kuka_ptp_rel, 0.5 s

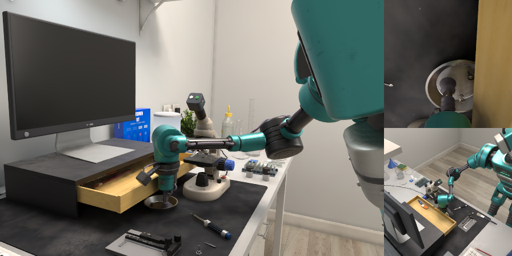R joints 56 47 -50 105 54 -91 125, 446 -267 753, 0 0 -100, 99 14 0, 40. Torso joints 419. Camera 94 351 1079, 41 -90 -16, -91 -42 3

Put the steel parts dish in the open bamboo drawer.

PTP_REL {A1 -0.03, A2 -0.16, A3 -0.08, A4 -0.30, A5 -0.16, A6 0.17, A7 -0.13}
GRIP(0.0)
